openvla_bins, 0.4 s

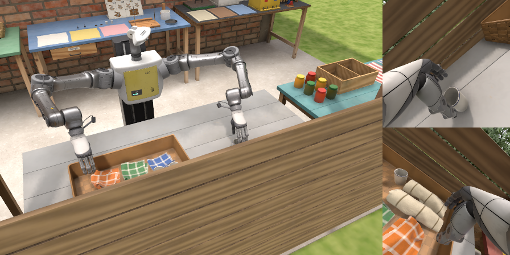R -466 166 1362, 0 78 63, 42 57 -71, 75, tips 11 5 134, 25 96 135, 7 97 136, -11 97 132. L 254 53 1660, 3 85 53, -29 -50 81, 87, tips 10 0 134, 25 -103 135, 7 -103 136, -12 -103 132. Base. Camera 1188, 0 -78 -62

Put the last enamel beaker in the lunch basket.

128 128 128 128 128 128 186 128 128 128 128 128 128 128 128 128 128 128 128 129 128 129 127 129 127 213 128 128 128 128 128 128 128 128 128 128 128 128 128 128 128
